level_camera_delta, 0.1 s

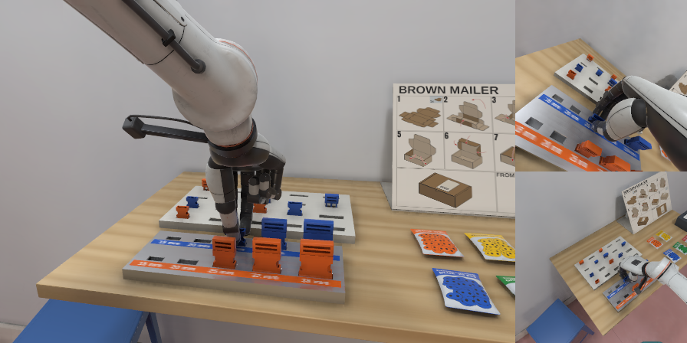R -38 270 548, 2 100 7, 17 -7 98, 9, tips 21 50 177, 34 81 178, 9 80 178, -15 60 80, -31 59 72. Base. Camera 318, 0 30 96, 100 1 0

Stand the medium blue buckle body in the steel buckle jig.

R500500499500500500503t500499500i500503500m500503500r500500500l501500500 B500500500
